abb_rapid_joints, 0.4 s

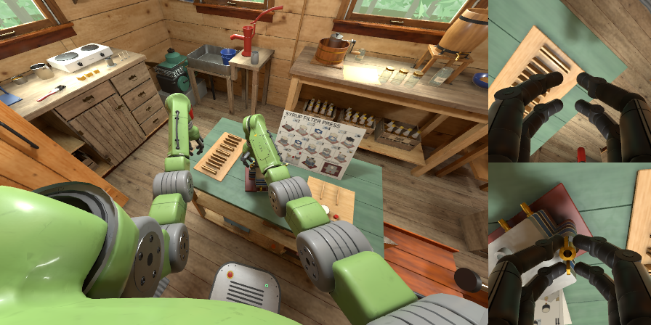R joints -30 51 3 43 140 119 97, 597 101 154, 0 0 -100, 29 96 0, 8, tips 19 -13 147, 18 11 146, -18 13 146, -18 -12 147. L joints 21 16 53 43 58 -145 -26, 563 382 220, 0 0 -100, -46 89 0, 14, tips 18 15 146, 18 -15 146, -18 -15 147, -18 15 147. Torso joints 798. Base. Camera 106 20 836, 58 14 -80, 24 -97 0
T_ROB_R: MoveAbsJ [-30.0,50.6,3.2,42.8,139.8,119.1,96.7], vmax, fine, tool0;
T_ROB_R: g_MoveTo 8.2;
T_ROB_R: Set_thumb [18.7,-12.8,146.7];
T_ROB_R: Set_index [18.4,11.5,145.8];
T_ROB_R: Set_middle [-18.4,12.8,145.6];
T_ROB_R: Set_ring [-18.4,-11.7,146.7];
T_ROB_L: MoveAbsJ [20.9,16.0,52.8,42.6,57.6,-144.7,-26.2], vmax, fine, tool0;
T_ROB_L: g_MoveTo 14.3;
T_ROB_L: Set_thumb [18.5,15.0,146.3];
T_ROB_L: Set_index [18.4,-15.3,146.5];
T_ROB_L: Set_middle [-18.4,-15.4,146.7];
T_ROB_L: Set_ring [-18.4,14.6,146.7];
Set_torso [798.2];
Set_base [0.0,0.0,0.0];

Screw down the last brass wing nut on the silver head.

T_ROB_R: MoveAbsJ [-30.0,50.5,3.3,42.9,139.8,119.2,96.7], vmax, fine, tool0;
T_ROB_R: g_MoveTo 39.1;
T_ROB_R: Set_thumb [18.7,-28.3,146.1];
T_ROB_R: Set_index [18.4,26.5,146.8];
T_ROB_R: Set_middle [-18.4,26.9,145.8];
T_ROB_R: Set_ring [-18.4,-27.9,146.0];
T_ROB_L: MoveAbsJ [20.8,15.9,52.9,42.7,57.6,-144.7,-26.1], vmax, fine, tool0;
T_ROB_L: Set_thumb [18.5,14.4,146.3];
T_ROB_L: Set_index [18.4,-16.0,147.0];
T_ROB_L: Set_middle [-18.4,-15.1,146.6];
T_ROB_L: Set_ring [-18.4,14.5,146.0];
